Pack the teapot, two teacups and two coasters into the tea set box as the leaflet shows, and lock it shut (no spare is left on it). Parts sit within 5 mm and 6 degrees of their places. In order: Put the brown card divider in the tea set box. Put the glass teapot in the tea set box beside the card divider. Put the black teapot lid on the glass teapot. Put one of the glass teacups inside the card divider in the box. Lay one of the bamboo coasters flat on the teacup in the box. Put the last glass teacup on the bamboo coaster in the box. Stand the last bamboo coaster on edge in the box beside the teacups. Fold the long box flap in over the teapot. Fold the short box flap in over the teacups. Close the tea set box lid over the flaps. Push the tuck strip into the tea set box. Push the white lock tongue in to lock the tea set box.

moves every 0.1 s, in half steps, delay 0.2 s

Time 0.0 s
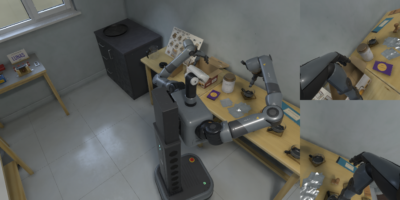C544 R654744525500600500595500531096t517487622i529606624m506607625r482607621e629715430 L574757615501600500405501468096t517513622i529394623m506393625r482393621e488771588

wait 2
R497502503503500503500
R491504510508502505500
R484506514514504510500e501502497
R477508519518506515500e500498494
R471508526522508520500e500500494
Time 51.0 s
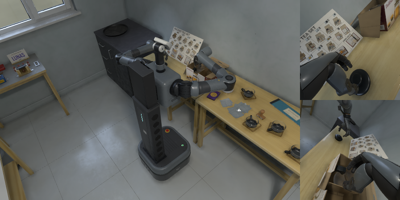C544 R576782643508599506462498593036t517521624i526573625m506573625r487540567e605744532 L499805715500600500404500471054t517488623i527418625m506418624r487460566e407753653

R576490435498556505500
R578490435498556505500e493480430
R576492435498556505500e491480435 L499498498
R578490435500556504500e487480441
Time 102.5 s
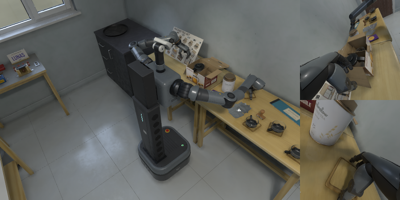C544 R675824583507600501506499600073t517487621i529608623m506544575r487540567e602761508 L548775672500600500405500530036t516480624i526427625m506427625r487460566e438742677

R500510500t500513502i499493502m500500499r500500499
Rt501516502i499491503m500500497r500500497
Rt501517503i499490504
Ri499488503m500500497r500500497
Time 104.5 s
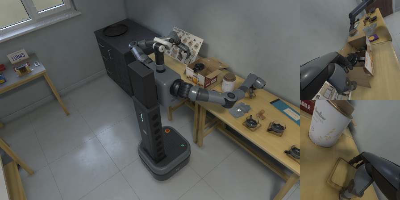C544 R675821583507600501506498600053t517500624i528595627m506545563r487542557e602760507 L548775672500600500405500530036t516480624i526427625m506427625r487460566e438742677

Rt499492499i500500498m500499509r500499507
Ri500505497
R500500500
Rm500500505r500499505
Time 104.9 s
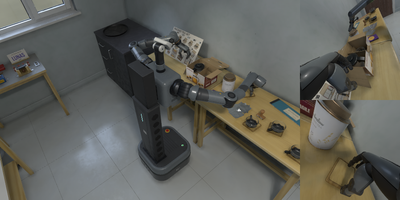C544 R675818583507600501506499600043t517507624i527587627m506545565r487542558e602758506 L548775672500600500405500530036t516480624i526427625m506427625r487460566e438742677

hold
R499500503t500494500i500506500
R500500504t501489498i501510499
R500502506t501489499i501510499
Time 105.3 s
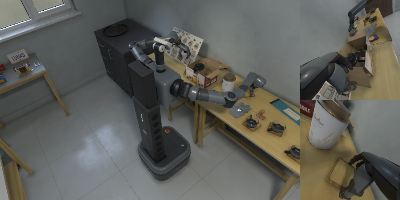C544 R675818583507600501506499600054t516499623i528594625m506544575r487540566e602758506 L548775672500600500405500530036t516480624i526427625m506427625r487460566e438742677

R500502506
R499500509
R499500509
R500502506
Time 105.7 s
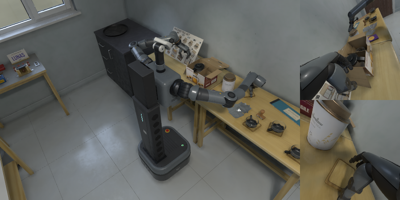C544 R675818585507600501506499600072t517487622i529605624m506544575r487540567e603759507 L548775672500600500405500530036t516480624i526427625m506427625r487460566e438742677

R500502506
R498506507
R498512507
R500520504
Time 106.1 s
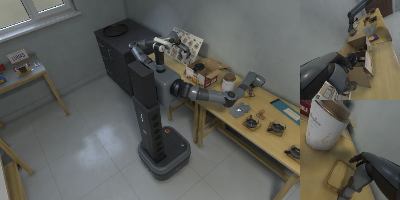C544 R675818586507600501506499600072t517487621i529605624m506544575r487540567e603759509 L548775672500600500405500530036t516480624i526427625m506427625r487460566e438742677

R500526500
R500522500
R500510500
hold
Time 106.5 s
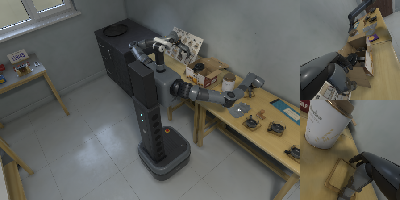C544 R675823587507600501506499600072t517487621i529605624m506544575r487540567e603761510 L548775672500600500405500530036t516480624i526427625m506427625r487460566e438742677

hold
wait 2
R500504500
R500508500
R500508500
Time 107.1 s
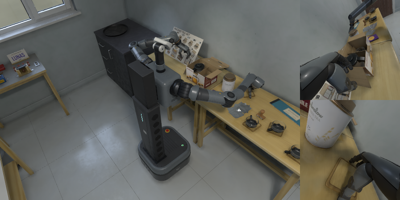C544 R675823587507600501506499600072t517487621i529605624m506544575r487540567e602761510 L548775672500600500405500530036t516480624i526427625m506427625r487460566e438742677

R500510500
Rt500501501
R499510498
hold
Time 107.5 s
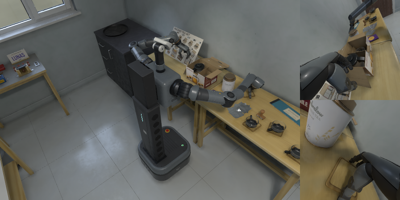C544 R675824587507600501506498600072t517486621i529605624m506544575r487540567e602762511 L548775672500600500405500530036t516480624i526427625m506427625r487460566e438742677

hold
Rt500502500
hold
Rt500507502i500496501
Rt500509502i499491501
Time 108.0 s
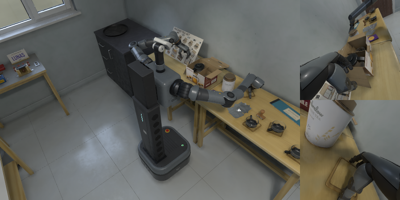C544 R675824587507600501506498600072t517486621i529606624m506544575r487540567e602762511 L548775672500600500405500530036t516480624i526427625m506427625r487460566e438742677

R502512499
Rt500506502i499491501
R501512497t500505503i499493503
Rt500509504i499489504m500500498r500500498
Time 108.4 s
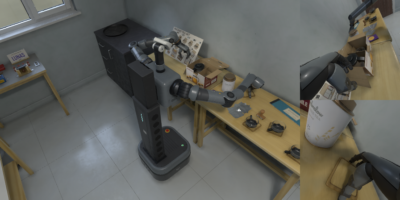C544 R675824587507600501506498600068t517489621i529603623m506544575r487540567e602762511 L548775672500600500405500530036t516480624i526427625m506427625r487460566e438742677

Rt500512504i499486503m500500497r500500497
Ri499487502
Rm500500497r500500497
Rm500500497r500500497
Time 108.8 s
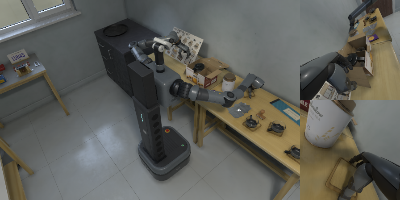C544 R675824587507600501506498600067t516489622i529601625m506544573r487540565e602762511 L548775672500600500405500530036t516480624i526427625m506427625r487460566e438742677

R501512497
Rt501512503m500500497r500500497
hold
Rt502511503m500500497r500500497
hold
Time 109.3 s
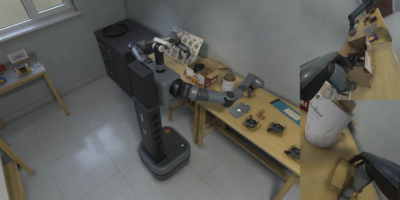C544 R675824587507600501506498600067t516489623i529601624m506544569r487540561e602762511 L548775672500600500405500530036t516480624i526427625m506427625r487460566e438742677

R502504499500500500500m500500497r500501498
R500508500
R499510498
R499510496498500501500m500501498r500501499
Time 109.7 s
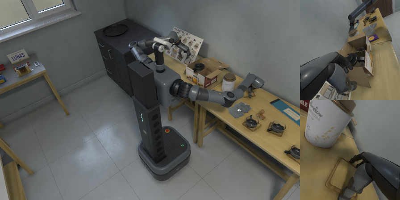C544 R675824587507600501506498600067t516489623i529601624m506544566r487540558e602762511 L548775672500600500405500530036t516480624i526427625m506427625r487460566e438742677

R499510498
R499508498
hold
hold
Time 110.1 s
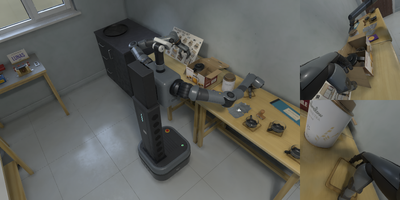C544 R675824587507600501506498600067t516490623i529601624m506545564r487542557e602762511 L548775672500600500405500530036t516480624i526427625m506427625r487460566e438742677

R499506498
hold
R499504498
R499502498
R499500498
R499498498
R500496500
R500494500
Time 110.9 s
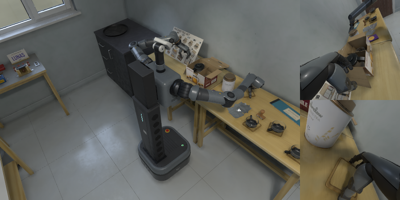C544 R675824587507600501506499600067t516490623i529601624m506545563r487542557e602762511 L548775672500600500405500530036t516480624i526427625m506427625r487460566e438742677

R500490500
R500488500
hold
hold
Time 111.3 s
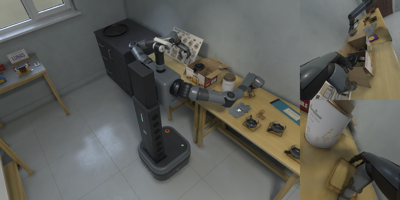C544 R675823587507600501506499600067t517489623i529601624m506545563r487542557e603761510 L548775672500600500405500530036t516480624i526427625m506427625r487460566e438742677

R500498500
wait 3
R498478501500502500500
R498454501500504500500
R498422501500510500500
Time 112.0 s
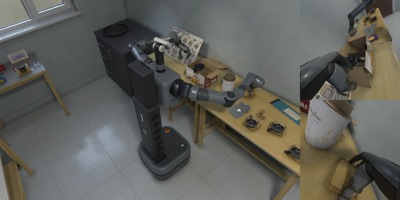C544 R675821587507600501506499600067t517489623i529601624m506545563r487542557e603761510 L548775672500600500405500530036t516480624i526427625m506427625r487460566e438742677

R494402502500518500500
R489388506500524500500e497448463
R482386509500526500500
R471388515500526500500
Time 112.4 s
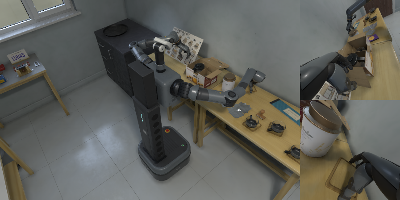C544 R674807587507600500514499599067t517489623i529601624m506545563r487542557e603755505 L548775672500600500405500530036t516480624i526427625m506427625r487460566e438742677

R460394523500526500500
R442408534500526500500
R426424542500526500500
R412446550500526500500
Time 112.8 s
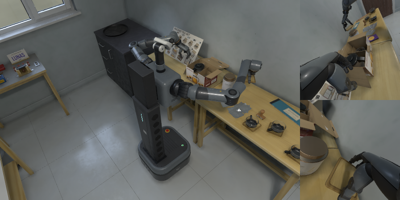C544 R668782591508600499533498594067t517489623i529601624m506545563r487542557e602744499 L548775672500600500405500530036t516480624i526427625m506427625r487460566e438742677

R403468555500526500500t500511503r500501500
R398490559500526500500e506494515
R400504558501526502500e509500531
R400514558501528502500e512510545
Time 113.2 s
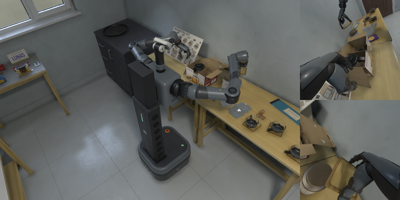C544 R650770601508600497551498586067t516490623i529601624m506545563r487542557e602740499 L548775672500600500405500530036t516480624i526427625m506427625r487460566e438742677

R398520559500526500500e515518556
R398526559500526500500e514516567
R400530558500526500500
R402534558500526500500
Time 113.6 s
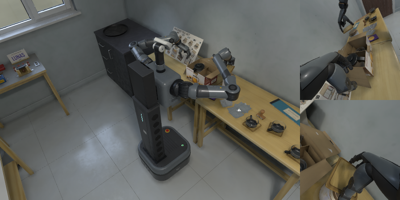C544 R628773614507600496567498575067t516490623i529601624m506545563r486543557e605742507 L548775672500600500405500530036t516480624i526427625m506427625r487460566e438742677

R406534556500526500500
R411534552500524500500
R420532544500522500500
R442524532501516502500t501509502i499492501
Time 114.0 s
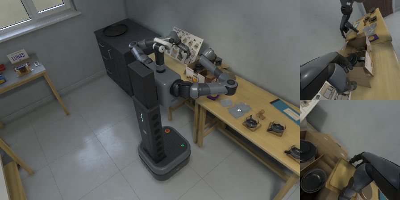C544 R607780626507600494580498560066t516490623i529600625m506545563r486543557e606746526 L548775672500600500405500530036t516480624i526427625m506427625r487460566e438742677

R465516520502510499500t501505501i500496500
R484508508t500495498i500505498m500499512r500497510
Rt500496498i501505499
Rt500497498
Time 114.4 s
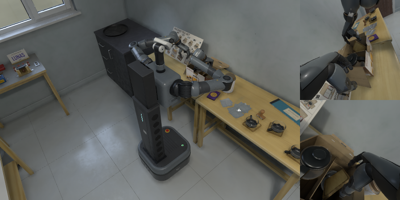C544 R594785633506600494586498550050t517501625i527589626m506545563r486543557e603750540 L548775672500600500405500530036t516480624i526427625m506427625r487460566e438742677

R500500500t500498500i500499500m500500503
Rt500498500i500499500m500500502
Rt500496500i500504500m500501515
Rt500494498i501510499m500518537
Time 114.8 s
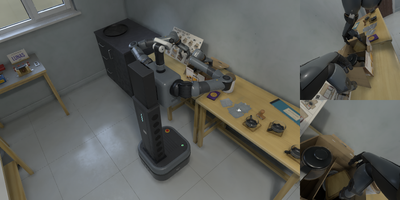C544 R593785634507600494587497549055t517498624i528594625m506544575r487540566e603750540 L548775672500600500405500530036t516480624i526427625m506427625r487460566e438742677

Rt500492498i501511499m500550546
Rt500493498i501506499m500559533
Ri500503500m500547513
Ri500502500
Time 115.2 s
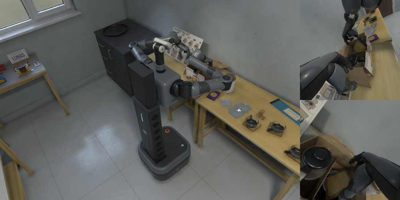C544 R593785634506600494587497549073t517492623i529602625m506560612r487540567e603750540 L548775672500600500405500530036t516480624i526427625m506427625r487460566e438742677

hold
hold
R499500498500498500500t500505502i500498501m500500499
R499500498500492500500t500513502i499490501m500494500
